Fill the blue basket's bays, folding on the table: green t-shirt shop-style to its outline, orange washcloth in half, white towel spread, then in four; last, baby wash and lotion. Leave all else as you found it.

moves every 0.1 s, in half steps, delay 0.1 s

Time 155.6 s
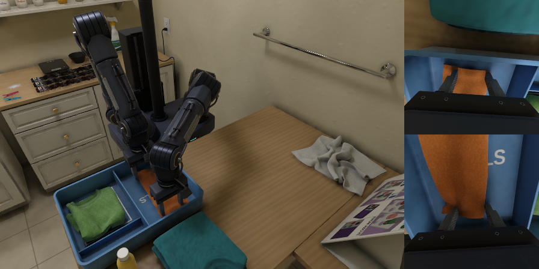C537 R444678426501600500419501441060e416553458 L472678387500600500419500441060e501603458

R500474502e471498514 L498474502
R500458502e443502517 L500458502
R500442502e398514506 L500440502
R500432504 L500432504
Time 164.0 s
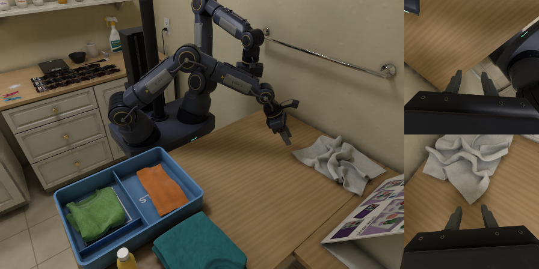C537 R588665460552584484470501405042e486585482 L549636510500600500401500516042e502558570

hold
R508506496500504500500
R522514493500508500500
R531522488500510500500
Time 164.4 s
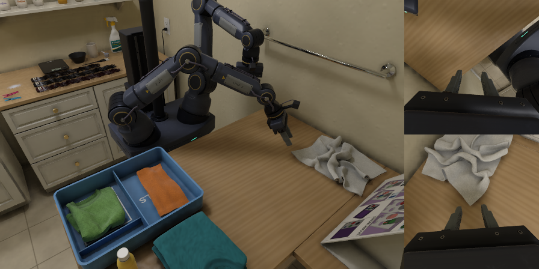C537 R590666459552584483468501405042e487586482 L549636510500600500401500516042e502558570

R535522488500510500500
R533520488500510500500
R528520490500510498500
R522528493
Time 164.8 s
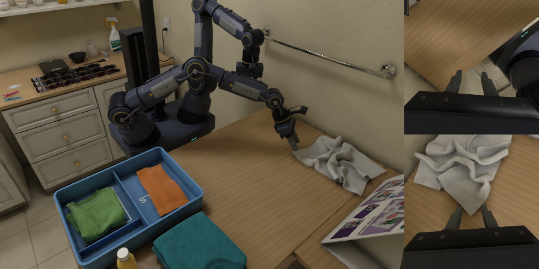C537 R597671457550584479461500408042e493596482 L549636510500600500401500516042e502558570

R516534495
R510532495
R506526498
R502518500
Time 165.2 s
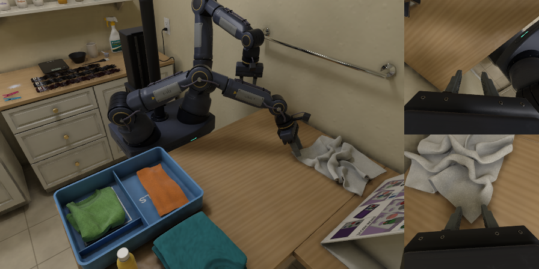C537 R600677455550584478459501409042e497604481 L549636510500600500401500516042e502558570

R498510500
R496506500
hold
R496504500500500502500
hold
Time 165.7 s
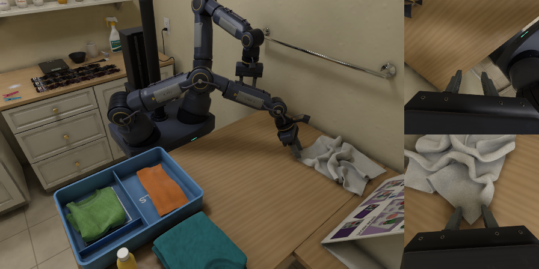C537 R601679455551583478460501409042e498606481 L549636510500600500401500516042e502558570

hold
R496504500500500500494
hold
R496504500500500500494
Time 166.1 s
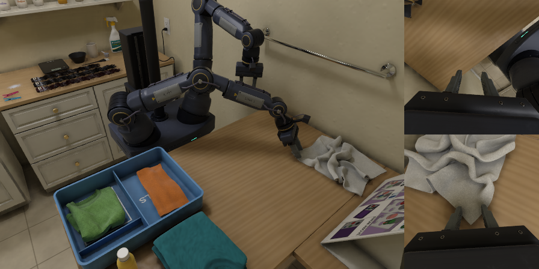C537 R601679455550583478460500409041e498606481 L549636510500600500401500516042e502558570

hold
hold
R496504500500500502494
hold
hold
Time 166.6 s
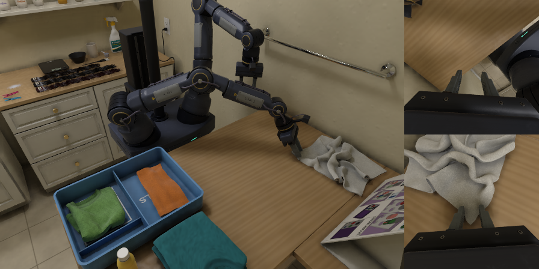C537 R601679455550583478460500408031e498606481 L549636510500600500401500516042e502558570

hold
R496504500500500500495
hold
hold
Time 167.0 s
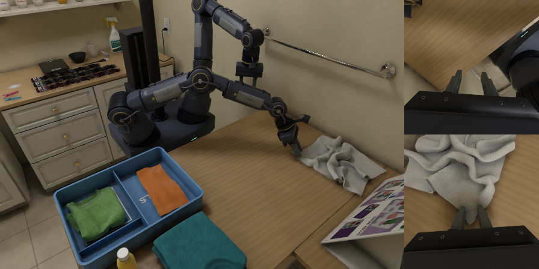C537 R601679455551583478460500408026e498606481 L549636510500600500401500516042e502558570

hold
R496504500500500502494
hold
hold
hold
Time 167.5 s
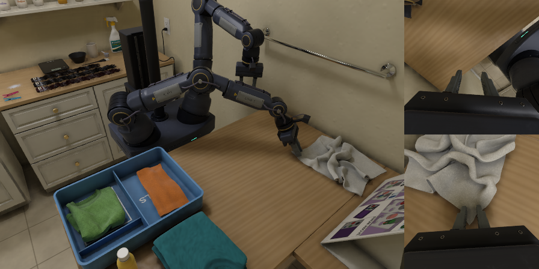C537 R601679455550584478460500408021e498606481 L549636510500600500401500516042e502558570

R496504500502500500494
hold
hold
hold
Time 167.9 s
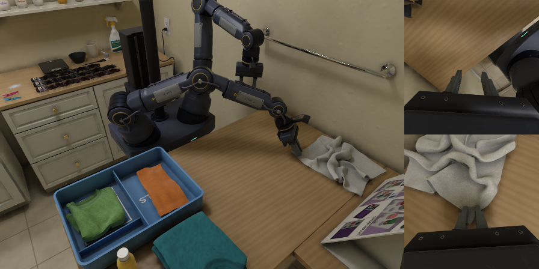C537 R601679456551584478460501408015e498606481 L549636510500600500401500516042e502558570

R496504500500500502495
hold
hold
hold
R496504498500500500497
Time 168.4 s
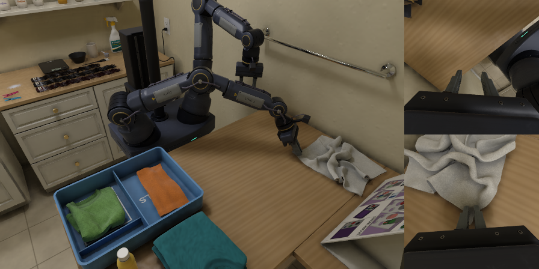C537 R601679456550584478460500408010e498606481 L549636510500600500401500516042e502558570

hold
hold
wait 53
R490498497500500502500
R482490495500498504500
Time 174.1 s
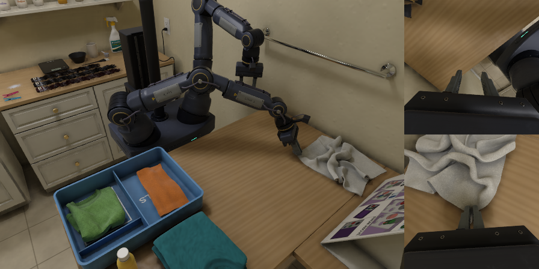C537 R601679456551584478460501408006e498606481 L549636510500600500401500516042e502558570

R473486491500496504495
R468486492500496504500
R463488490500496502500
R459490490500496502500
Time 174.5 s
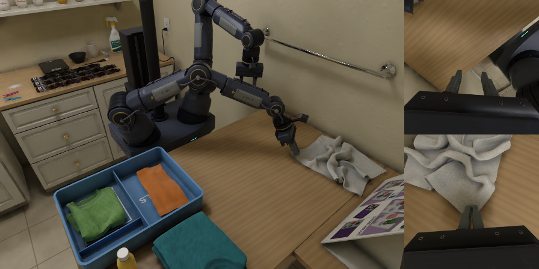C537 R597677454549585480462500408005e495600480 L549636510500600500401500516042e502558570

R455492488502496504500
R453492489502496504500
R451494487500496504500
R449494487500496502500
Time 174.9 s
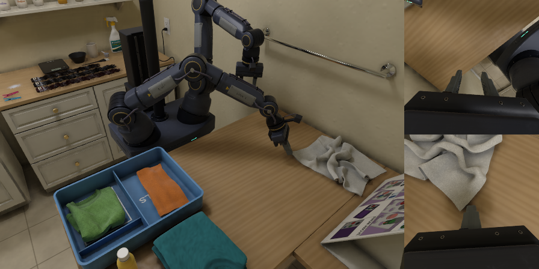C537 R588676452548586482464500407000e491592478 L549636510500600500401500516042e502558570

R447496487500496502500
R445496485502496504500
R445496485502496504500
R443496485500496504500
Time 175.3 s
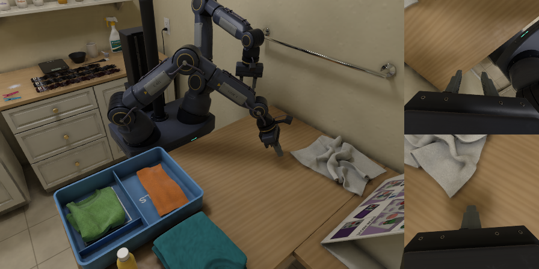C537 R578675449547587484467500405000e485583475 L549636510500600500401500516042e502558570

R441496485500496504500
R441496485500496502500
R441498483502496502500
R441498485502496504500
